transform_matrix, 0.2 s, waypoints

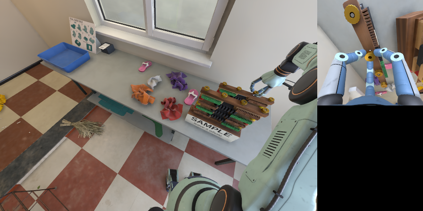R 553 -309 260, 2 2 -100, -34 94 1, 22, tips 0 -19 146, 17 8 146, -17 9 145. Base. Camera 42 220 774, 54 8 -84, 14 -99 0
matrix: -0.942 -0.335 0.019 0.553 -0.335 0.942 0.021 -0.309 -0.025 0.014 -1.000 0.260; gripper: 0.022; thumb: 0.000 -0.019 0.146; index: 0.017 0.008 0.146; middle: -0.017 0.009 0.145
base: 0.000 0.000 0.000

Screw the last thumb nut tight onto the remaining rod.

matrix: -0.942 -0.335 0.019 0.552 -0.335 0.942 0.022 -0.308 -0.026 0.014 -1.000 0.260; gripper: 0.008; thumb: 0.000 -0.013 0.143; index: 0.008 0.003 0.141; middle: -0.009 0.004 0.141
